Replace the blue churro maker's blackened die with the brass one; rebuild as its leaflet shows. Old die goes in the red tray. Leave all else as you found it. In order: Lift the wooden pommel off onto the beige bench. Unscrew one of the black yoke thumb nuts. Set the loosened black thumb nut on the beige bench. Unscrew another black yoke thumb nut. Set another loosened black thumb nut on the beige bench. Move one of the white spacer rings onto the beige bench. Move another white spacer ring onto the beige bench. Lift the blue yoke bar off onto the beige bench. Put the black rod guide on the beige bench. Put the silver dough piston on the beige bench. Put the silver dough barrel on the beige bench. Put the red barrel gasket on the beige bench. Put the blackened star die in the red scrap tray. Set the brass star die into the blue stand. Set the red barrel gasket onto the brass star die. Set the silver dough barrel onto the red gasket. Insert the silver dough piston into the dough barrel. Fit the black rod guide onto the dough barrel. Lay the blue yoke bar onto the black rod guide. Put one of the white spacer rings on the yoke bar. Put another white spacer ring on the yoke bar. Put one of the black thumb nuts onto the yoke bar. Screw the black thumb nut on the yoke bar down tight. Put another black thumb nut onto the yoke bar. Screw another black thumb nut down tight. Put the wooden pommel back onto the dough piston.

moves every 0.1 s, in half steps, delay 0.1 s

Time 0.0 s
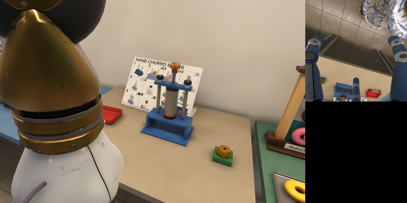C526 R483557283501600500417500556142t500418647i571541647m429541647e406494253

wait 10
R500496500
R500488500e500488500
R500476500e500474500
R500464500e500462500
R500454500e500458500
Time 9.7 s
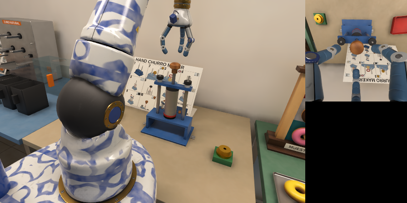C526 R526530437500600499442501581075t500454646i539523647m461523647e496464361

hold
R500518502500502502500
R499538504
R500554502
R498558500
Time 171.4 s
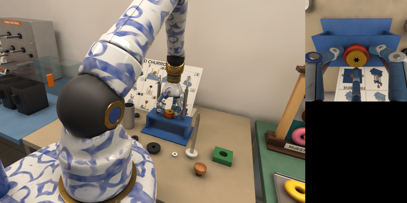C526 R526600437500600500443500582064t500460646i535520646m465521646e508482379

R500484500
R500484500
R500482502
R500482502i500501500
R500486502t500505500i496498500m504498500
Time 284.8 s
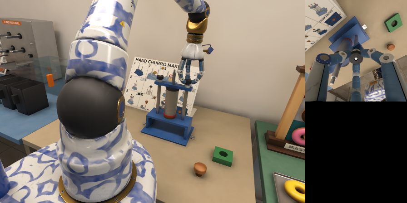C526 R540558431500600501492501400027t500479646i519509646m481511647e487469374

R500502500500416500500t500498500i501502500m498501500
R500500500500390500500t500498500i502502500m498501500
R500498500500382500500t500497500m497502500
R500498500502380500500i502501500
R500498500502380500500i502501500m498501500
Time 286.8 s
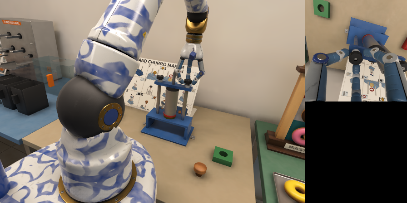C526 R540558430500600500417500556037t500474647i523514646m477513647e505467362

R500500500500380500500
R500500500500380500500
R502500500500386500500t500505500i496498500m504497500
R502498500500394500500
R500498500500420500500t500505500i496498500m504497500
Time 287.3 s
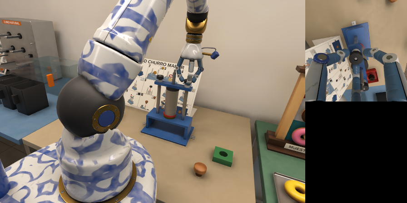C526 R540558430501600500412501453033t500476647i522513646m478512647e511468359

R500500500500460500500t500505500i496498500m505498500
R500500500500510500500t500501500i496498500m501500500
R498500500500558500500t500500499i496497500
R498500500500592500500t500504499i497498499m505497498
R498500500500610500500t500509497i492497496m509493496
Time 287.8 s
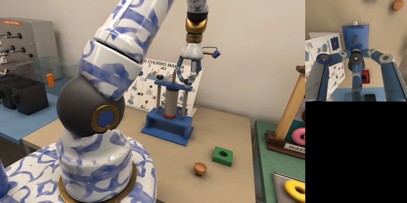C526 R540558430501600500411501454028t500478647i519510647m480512647e511468358

R498500500500618500500t500512495i487496493m514490493
R498500500500620500500t500513494i485495492m514489492
R498500500500620500500i486495493
R498500500500620500500t500512495
R498498500500622500500i487495494
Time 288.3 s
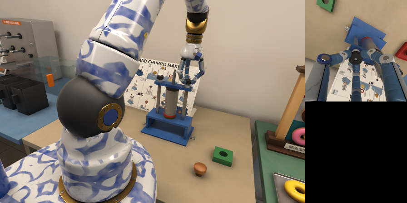C526 R540558430500600500419500558025t500480646i518510646m481511647e506467361

R500498500498622500500
R500500500498620500500
R500500500500620500500
R500498500500620500500
R500498500500620500500
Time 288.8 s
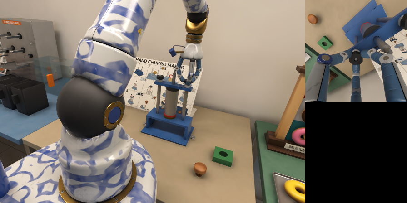C526 R540558430499600500517500599025t500481646i517510646m481511647e501467364

R500500500500622500500
R500498500500622500500
R500498500498620500500t500510496i486495494m514488493
R502500500498620500500
R502500498500620500500
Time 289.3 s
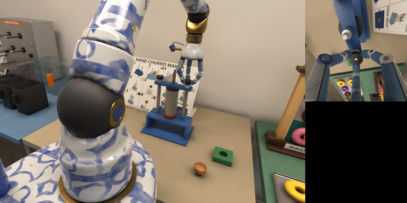C526 R540558431499600500596501527025t500481646i517510646m481511647e496467368

R500500498500620500500
R500500498500620500500
R500500498500620500500
R500500498498620500500
R498500498498622500500
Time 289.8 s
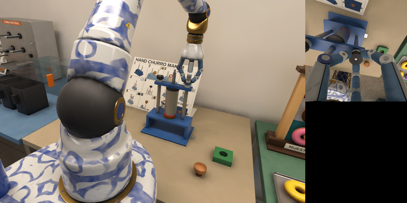C526 R540558431499600501567501425025t500480647i517510646m481511647e491468371

R498500498498616500500t500506498i493497497m507494497
R498500498500604500500t500500499i500500501m501500500
R498500498500578500500t500499500i501501500m499501500
R498500498500538500500t500499500i501501500m498500500
Rt500498500i501502499m498500500
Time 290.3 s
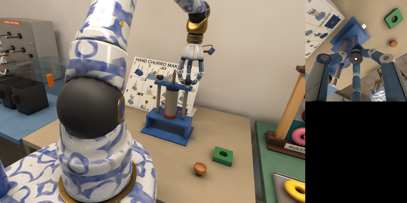C526 R540558430500600501484501401028t500478647i519511647m480512647e486469374

Rt500498500i502502500m497501500
Rt500495500i504502500m497502500
Ri503501500m498501499
hold
R500500500500488500500
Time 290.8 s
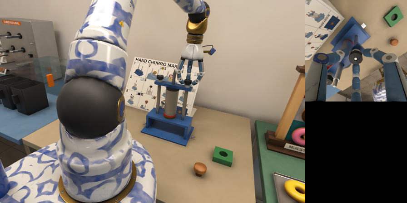C526 R540558430500600501482501402037t500473647i523513646m477513647e486469374

R500500502500452500500t500500499
R500498502500416500500
R500498500500394500500
R500500500502384500500
R500500500502380500500
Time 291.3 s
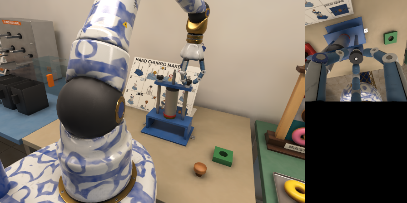C526 R540558431500600501546501411037t500473646i523513646m477513646e489469372

R500500500500380500500
R498498500500380500500
R498498500502380500500
R498500500502378500500
R500500500500380500500
